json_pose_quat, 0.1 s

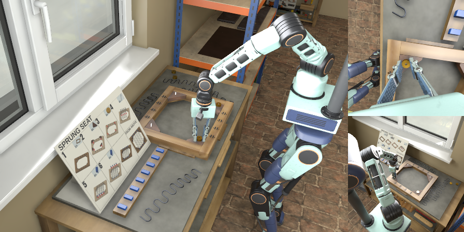R 414 325 80, 0 1 -100, 92 39 0, 24. Base. Camera 125 1468 1070, 27 -75 -60, -93 -38 5
{"arm": {"position": [0.414, 0.325, 0.080], "rotation": [0.004, -0.553, -0.833, -0.001], "gripper": 0.024}, "base": [0.000, 0.000, 0.000]}

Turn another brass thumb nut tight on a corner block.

{"arm": {"position": [0.413, 0.326, 0.081], "rotation": [0.005, -0.732, -0.681, 0.002], "gripper": 0.020}}
